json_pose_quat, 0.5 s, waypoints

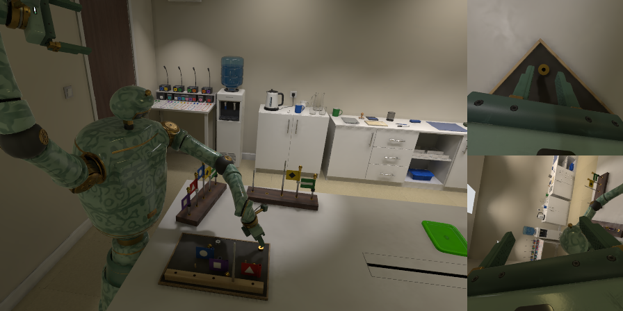R 208 -246 894, 25 95 -21, 46 -31 -84, 110. L 604 158 64, 27 31 -91, 75 -66 0, 37. Base. Camera 901 -795 901, -38 83 -40, 90 43 3
{"right": {"position": [0.208, -0.246, 0.894], "rotation": [0.578, -0.770, -0.112, -0.245], "gripper": 0.110}, "left": {"position": [0.604, 0.158, 0.064], "rotation": [0.088, -0.890, -0.404, -0.191], "gripper": 0.037}, "base": [0.000, 0.000, 0.000]}

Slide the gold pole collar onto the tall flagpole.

{"right": {"position": [0.207, -0.246, 0.894]}, "left": {"position": [0.611, 0.167, 0.025], "rotation": [0.086, -0.890, -0.405, -0.192]}, "base": [0.000, 0.000, 0.001]}
